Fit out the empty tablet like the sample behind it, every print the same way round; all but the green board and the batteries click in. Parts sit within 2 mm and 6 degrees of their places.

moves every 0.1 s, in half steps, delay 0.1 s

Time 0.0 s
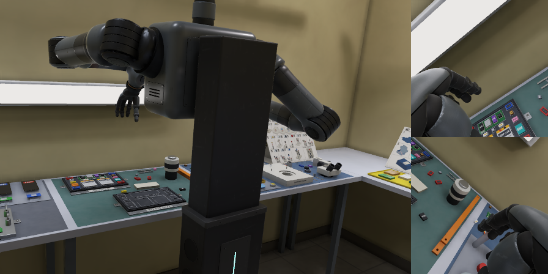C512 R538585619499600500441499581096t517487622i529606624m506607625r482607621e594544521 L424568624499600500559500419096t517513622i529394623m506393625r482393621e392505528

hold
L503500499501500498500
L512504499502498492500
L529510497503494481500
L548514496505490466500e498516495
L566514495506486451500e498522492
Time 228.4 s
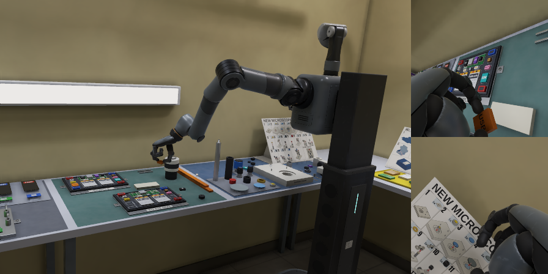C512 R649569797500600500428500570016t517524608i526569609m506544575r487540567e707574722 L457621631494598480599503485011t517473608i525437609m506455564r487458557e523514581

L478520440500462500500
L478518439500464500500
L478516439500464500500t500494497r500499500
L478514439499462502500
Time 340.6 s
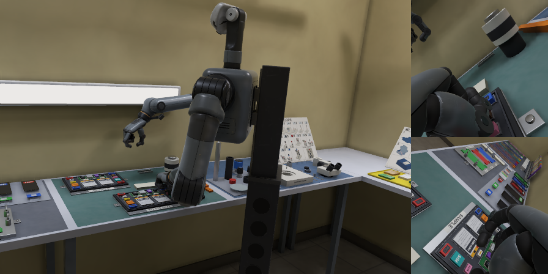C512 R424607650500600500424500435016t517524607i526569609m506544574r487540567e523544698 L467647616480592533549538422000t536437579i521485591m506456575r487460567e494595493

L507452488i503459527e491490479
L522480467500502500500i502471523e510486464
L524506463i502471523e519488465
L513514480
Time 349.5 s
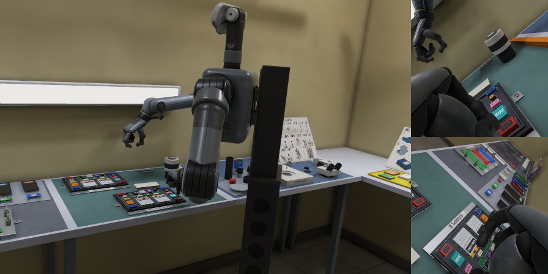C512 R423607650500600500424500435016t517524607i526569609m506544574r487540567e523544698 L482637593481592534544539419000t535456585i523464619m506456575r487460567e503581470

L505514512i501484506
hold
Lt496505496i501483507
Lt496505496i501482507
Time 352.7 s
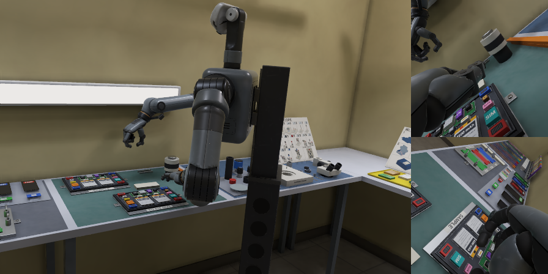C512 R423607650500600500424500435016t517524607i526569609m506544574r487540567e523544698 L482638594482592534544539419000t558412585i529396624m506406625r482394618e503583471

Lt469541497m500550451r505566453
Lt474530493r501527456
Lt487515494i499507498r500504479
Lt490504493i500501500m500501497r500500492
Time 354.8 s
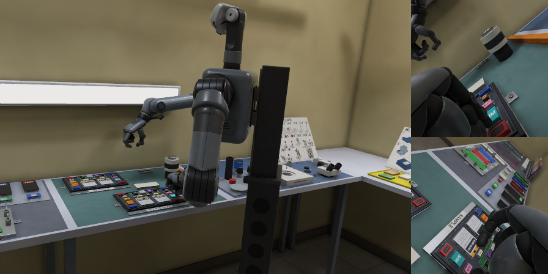C512 R423607650500600500424500435016t517524607i526569609m506544574r487540567e523544698 L478640599481592534546539420000t523456580i523453624m506456575r487460567e502587476

L490512515i500501500
L497524501
L499534497500498500500i500501500
L500530496
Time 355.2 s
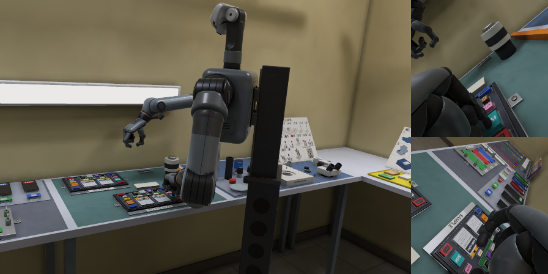C512 R424607650500600500424500435016t517524607i526569609m506544574r487540567e523544698 L477643602480592535546540421000t523456581i523454624m506456575r487460567e502588479

L499526497i500499500
L498500499
L498476504i500499500
L482474529i500501500e473510522
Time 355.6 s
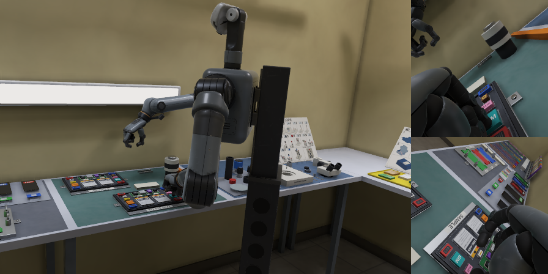C512 R423608650500600500424500435016t517524607i526569609m506544574r487540567e523544698 L476641601480592534547539421000t523457581i523453624m506456575r487460567e502588479

L470492552500496500500e467524548
L476506541
L492512516
L499512502
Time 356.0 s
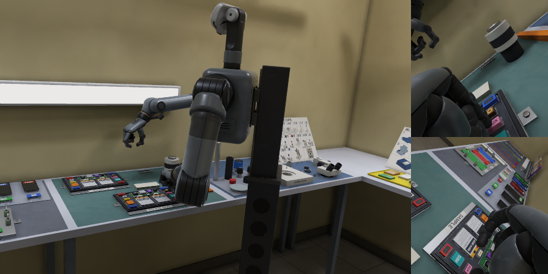C512 R423607650500600500424500435016t517524607i526569609m506544574r487540567e523544698 L472642609480592533548539421000t523456581i523453624m506456575r487460567e497592486

L500510500
hold
hold
hold
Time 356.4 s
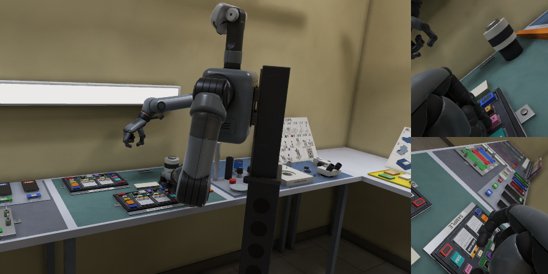C512 R424607650500600500424500435016t517524607i526569609m506544574r487540567e523544698 L472643609480592534548539422000t523456581i523453624m506456575r487460567e498592486

L500500500
L497500501
L497514501
L498530499
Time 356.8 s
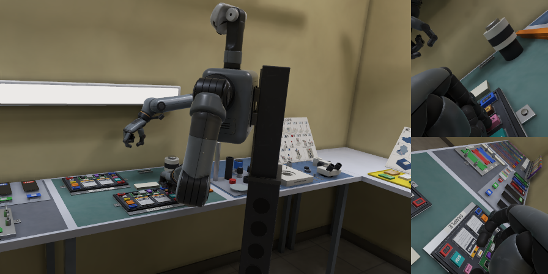C512 R424607650500600500424500435016t517524607i526569609m506544574r487540567e523544698 L471643610480592534548540422000t523456581i523453624m506456575r487460567e498592487

L499532497
L500526496
L499500497
L495476504
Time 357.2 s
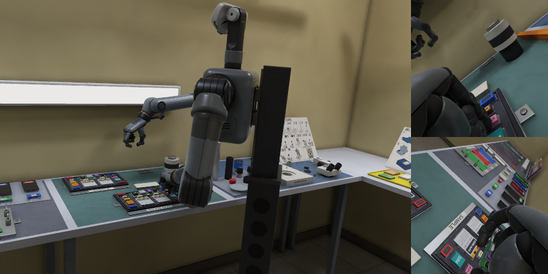C512 R424607650500600500424500435016t517524607i526569609m506544574r487540567e523544698 L472643609480592534548540422000t523456581i524451624m506456575r487460567e499592486

L483476527497498501500
L477492540e474512540
L485506528e484510530
L494514511e498504512
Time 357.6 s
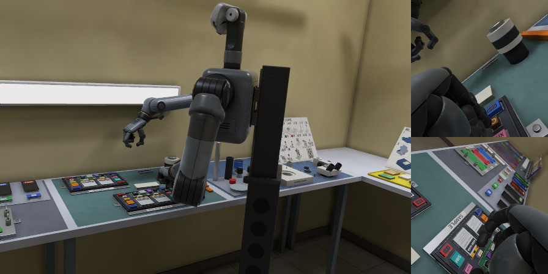C512 R424607650500600500424500435016t517524607i526569609m506544574r487540567e523544698 L468641615479592533549539422000t523456581i524453624m506456575r487460567e495594492

L500526500e508504506
L498534499e512504507
L500532496e511504506
L500526496e505502503
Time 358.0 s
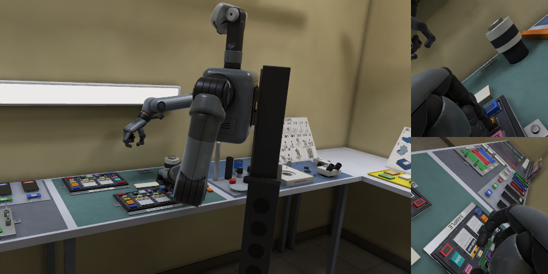C512 R424607649499600500424500435016t517524607i526569609m506544574r487540567e523544698 L468643615479591535548541422000t523456581i524452624m506456575r487460567e496594492

L498500499e494500499
L497476505496498500500e484498500
L487476529
L480494546
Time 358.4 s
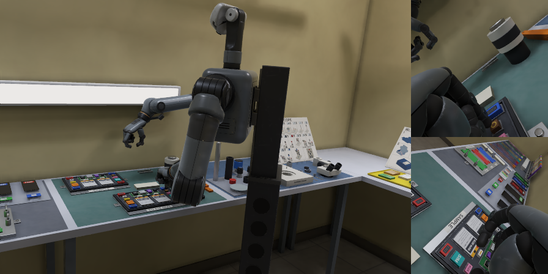C512 R423608650500600500424500435016t517524607i526569609m506544574r487540567e523544698 L466640618479592533549539422000t523456581i524452624m506456575r487460567e493595494

L485508533
L494514511
L500526500
L499536497
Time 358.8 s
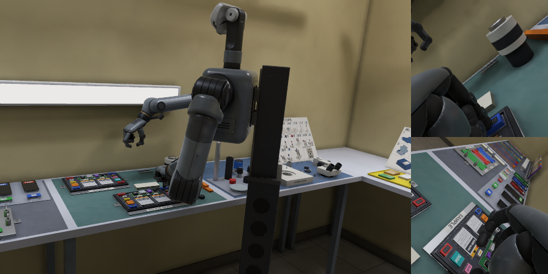C512 R423607650500600500424500435016t517524607i526569609m506544574r487540567e523544698 L464642622479592533549540422000t523456581i523453624m506456575r487460567e493596499

L500534496
L500528496
L498500499
L496476498495498497500e483496493
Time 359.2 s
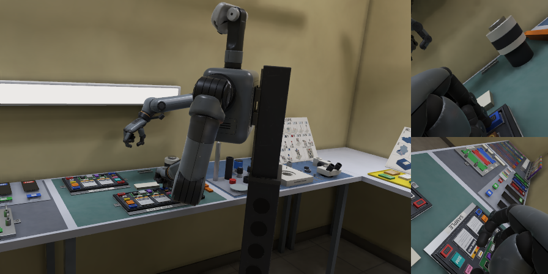C512 R424607650500600500424500435016t517524607i526569609m506544574r487540567e523544698 L465643622479592534549540423000t523456581i524451625m506456575r487460567e494596498

L482472483497492501500i500503499e488494484
L470486463499488502500i500501500
L464498453500486500500
L465500456500486500500
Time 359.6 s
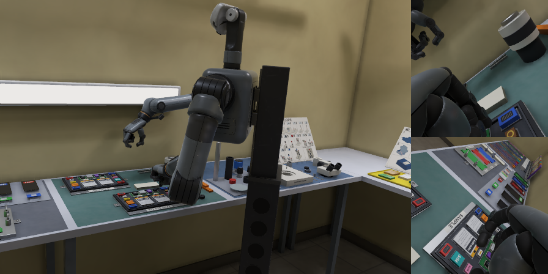C512 R424607650500600500424500435016t517524607i526569609m506544574r487540567e523544698 L459639615477592531555539426000t523456581i523453624m506456575r487460567e493595494

L477508474
L492512494
L498512499
L500510500
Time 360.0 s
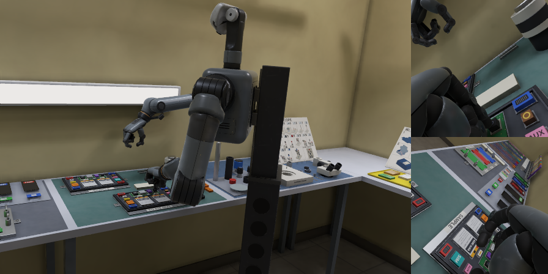C512 R423607650500600500424500435016t517524607i526569609m506544574r487540567e523544698 L456641612476592530557539428000t523456581i523453624m506456575r487460567e494594492

L500506500
hold
hold
L500518500
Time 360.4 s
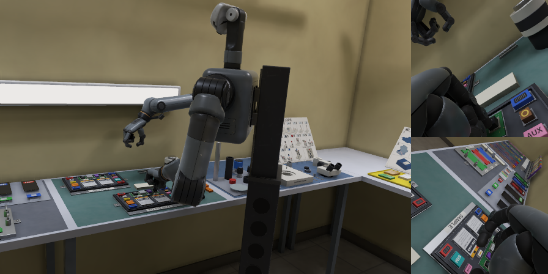C512 R424607650500600500424500435016t517524607i526569609m506544574r487540567e523544698 L456642612475592530557539428000t523456581i523453624m506456575r487460567e494594492

L498532499
L499532497
L499526497
L498500499i500499500e490498497
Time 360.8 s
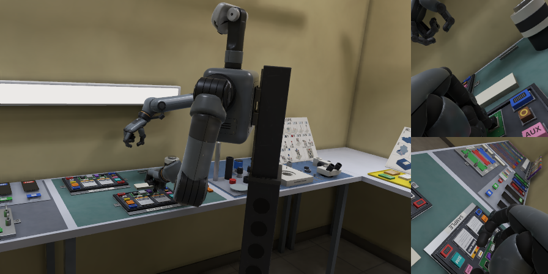C512 R424607649499600500424500435016t517524607i526569609m506544574r487540567e523544698 L456642612475591532557541429000t523457581i524452624m506456575r487460567e496595493

L495476497496498498500e483494493
L476478489498492499500e490494493
L465496477499488502500e499496493
L475510480499492502500
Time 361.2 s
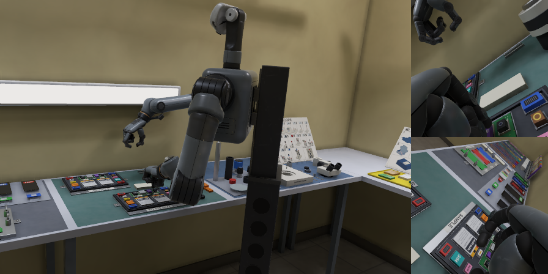C512 R423607650500600500424500435016t517524607i526569609m506544574r487540567e523544698 L452640609474592529561539431000t523457581i523453624m506456575r487460567e494594491

L490514493500496500500
L497526501
L500536500
L502532496
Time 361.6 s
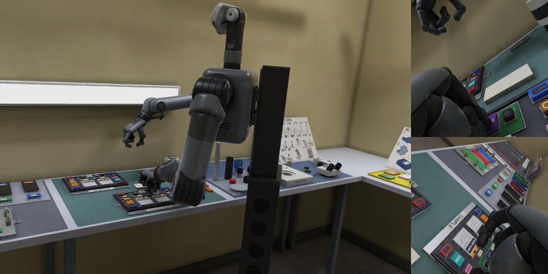C512 R424607650500600500424500435016t517524607i526569609m506544574r487540567e523544698 L450643609473592530562540432000t523457581i523453624m506456575r487460567e495594492

L500526496i500498501
L499500497
L505476496i500501500
L527478483497504501500i500503499e502488471
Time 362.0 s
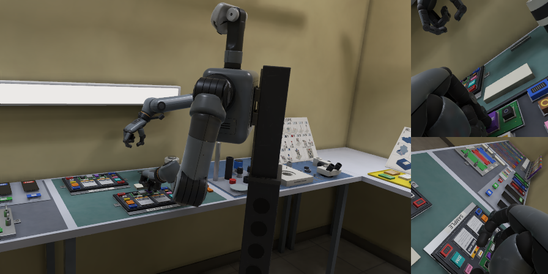C512 R423608650500600500424500435016t517524607i526569609m506544574r487540567e523544698 L451641608474592529562539432000t523456581i524451625m506456575r487460567e495594490

L553496465499510502500
L543512471
L517516489
L500528500
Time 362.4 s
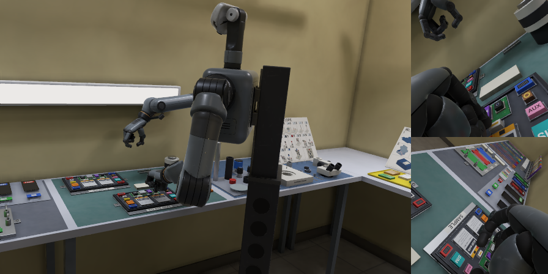C512 R424607650500600500424500435016t517524607i526569609m506544574r487540567e523544698 L458642603474592530559539430000t523456581i524452624m506456575r487460567e499592485

L497536501
L499534497
L500528496
L499502497i500499500
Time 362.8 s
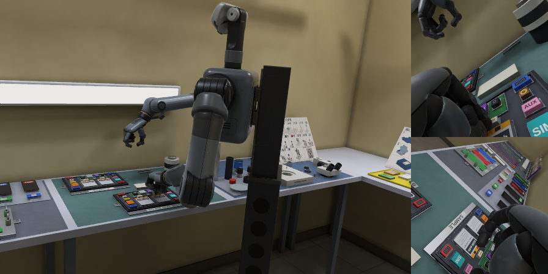C512 R424607649499600500424500435016t517524607i526569609m506544574r487540567e523544698 L458643603474591532559541430000t523456581i524452624m506456575r487460567e500592485

L494478499495498497500
L469478486498490499500e487494491
L451492469500482500500i500501500
L464506474500486500500i500502499
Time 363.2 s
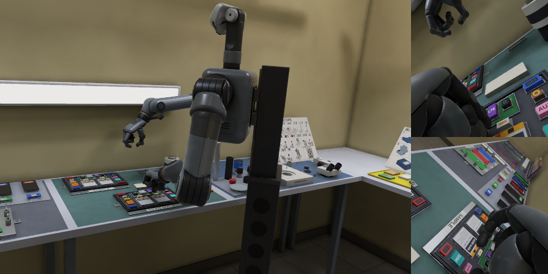C512 R423608650500600500424500435016t517524607i526569609m506544574r487540567e523544698 L452640600473592528564539434000t523456580i524452624m506456575r487460567e498591483

L488512489i500501500
L498514499
L499512502
R500500500
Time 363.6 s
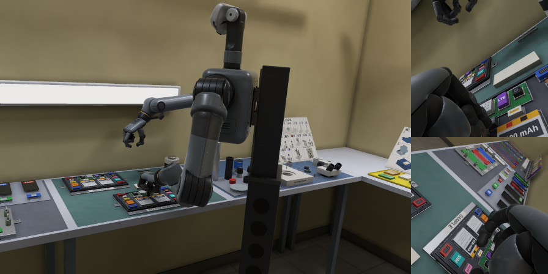C512 R423607650500600500424500435016t517524607i526569609m506544574r487540567e523544698 L451643599472592528565539435000t523456580i523453624m506456575r487460567e499591484

hold
hold
hold
hold
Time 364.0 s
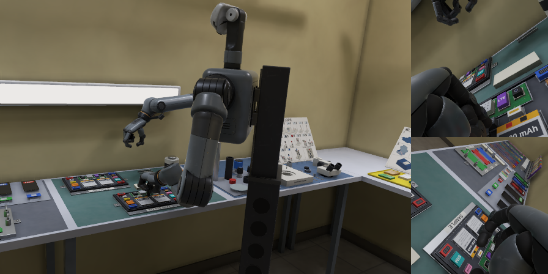C512 R423607650500600500424500435016t517524607i526569609m506544574r487540567e523544698 L451643598472592528565539435000t523456581i524452624m506456575r487460567e499591484

hold
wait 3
Li500502499
hold
hold
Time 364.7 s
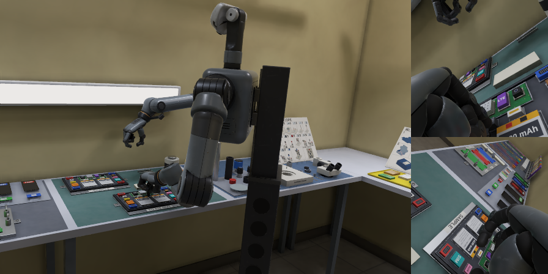C512 R423607650500600500424500435016t517524607i526569609m506544574r487540567e523544698 L451642598472592528565539435000t523456580i524453624m506456575r487460567e499591484

Li500501500
Li500500501
Li500501500
Li500502499
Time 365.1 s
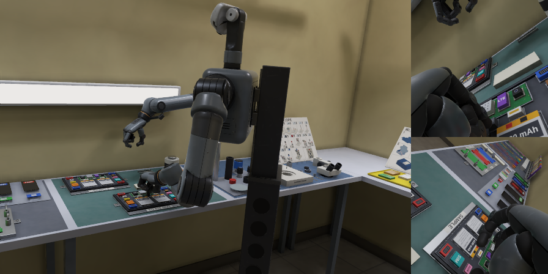C512 R424607650500600500424500435016t517524607i526569609m506544574r487540567e523544698 L451643598472592528565539435000t523456580i524453624m506456575r487460567e499591484

hold
hold
Li500501500
L499504497
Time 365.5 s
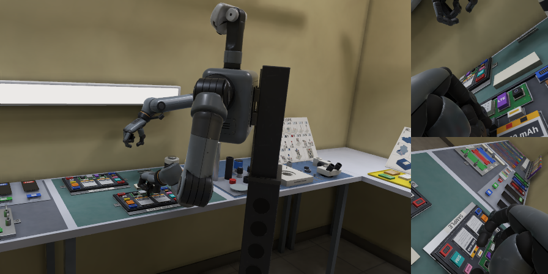C512 R423607650500600500424500435016t517524607i526569609m506544574r487540567e523544698 L451642599472592528565539435000t523456580i523453624m506456575r487460567e499591484

L499500497i500502499
L501504498
L500522500i500502499
L501534498i500503499
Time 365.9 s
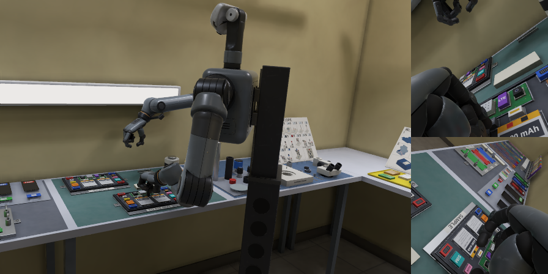C512 R423607650500600500424500435016t517524607i526569609m506544574r487540567e523544698 L451642599472592528565539435000t523456580i523454623m506456575r487460567e500591484

L501534494
L500522496
L498494499i500501500
L488476493496496500500e486494492
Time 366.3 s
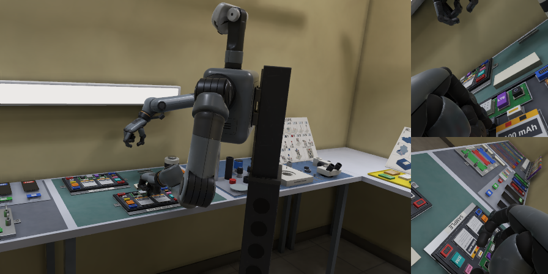C512 R424607650499600500424500435016t517524607i526569609m506544574r487540567e523544698 L451643598472592529565540436000t523456580i523453624m506456575r487460567e500591483

L462480477499486502500i500501500e490492493
L453498468500482500500i500499500
L472510480
L492518494i500499500
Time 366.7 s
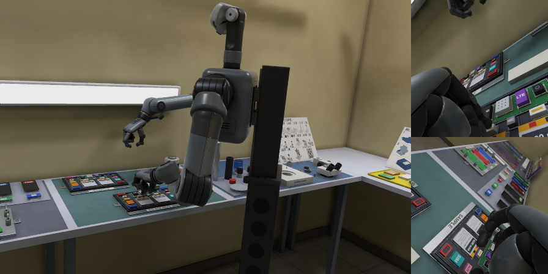C512 R424607650500600500424500435016t517524607i526569609m506544574r487540567e523544698 L443641594470592525571539441000t523456581i523454623m506456575r487460567e499590482

L498532499i500501500
L500534500i500502499
L502534496
L502522496
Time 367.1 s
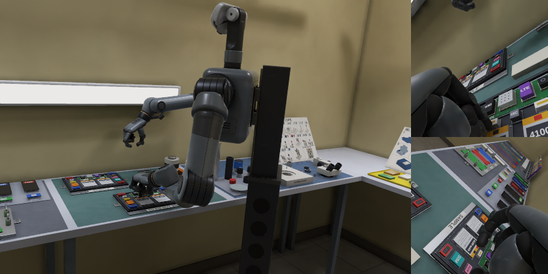C512 R424607650499600500424499435016t517524607i526569609m506544574r487540567e523544698 L443643593469591527571541442000t523456580i523454623m506456575r487460567e500590483

L500494500i500499501
L499476515496502500500
L500476555497510501500i500502500e465512531
L505494571500512500500i500501500e461518547
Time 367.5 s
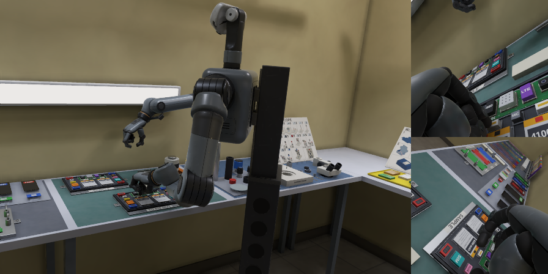C512 R423608650500600500424500435016t517524607i526569609m506544574r487540567e523544698 L443640596470592526570539440000t523456580i524452624m506456575r487460567e497592485

L503508545500508500500e479512532
L501518512
L499530497
L501534498
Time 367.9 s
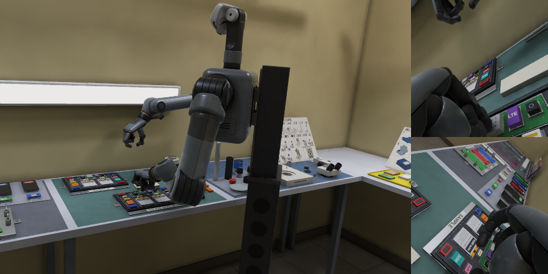C512 R423607650500600500424500435016t517524607i526569609m506544574r487540567e523544698 L443642604471592527567540437000t523456581i523453624m506456575r487460567e495593490

L502534496
L501520498
L498492499
L489474494496496498500
